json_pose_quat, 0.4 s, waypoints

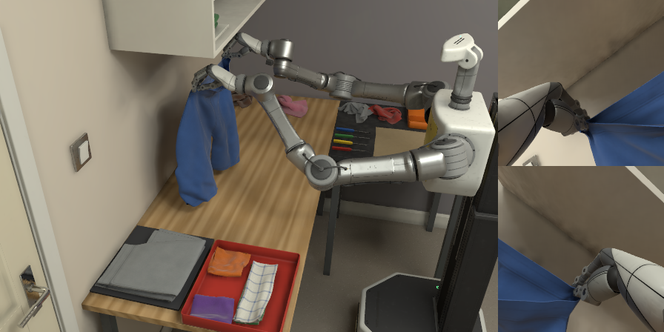R 918 -178 522, 82 0 -58, 58 0 82, 0, tips 18 45 134, 26 53 135, 4 49 133, -11 49 130. L 923 151 519, 81 0 -58, -58 1 -81, 0, tips 18 -46 135, 27 -56 136, 8 -54 135, -11 -51 132. Base. Camera 378 1663 1195, 20 -83 -53, -97 -24 0
{"right": {"position": [0.918, -0.178, 0.522], "rotation": [0.326, 0.629, 0.628, 0.323], "gripper": 0.000, "thumb": [0.018, 0.045, 0.134], "index": [0.026, 0.053, 0.135], "middle": [0.004, 0.049, 0.133], "ring": [-0.011, 0.049, 0.130]}, "left": {"position": [0.923, 0.151, 0.519], "rotation": [0.324, -0.626, 0.631, -0.324], "gripper": 0.000, "thumb": [0.018, -0.046, 0.135], "index": [0.027, -0.056, 0.136], "middle": [0.008, -0.054, 0.135], "ring": [-0.011, -0.051, 0.132]}, "base": [0.000, 0.000, 0.000]}

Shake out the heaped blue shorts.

{"right": {"position": [0.913, -0.179, 0.484], "rotation": [0.332, 0.626, 0.624, 0.329], "thumb": [0.024, 0.086, 0.109], "index": [0.018, 0.027, 0.121], "middle": [0.005, 0.041, 0.128], "ring": [-0.011, 0.051, 0.131]}, "left": {"position": [0.918, 0.151, 0.483], "rotation": [0.328, -0.624, 0.628, -0.331], "thumb": [0.024, -0.092, 0.108], "index": [0.018, -0.029, 0.122], "middle": [0.006, -0.041, 0.128], "ring": [-0.011, -0.051, 0.131]}}
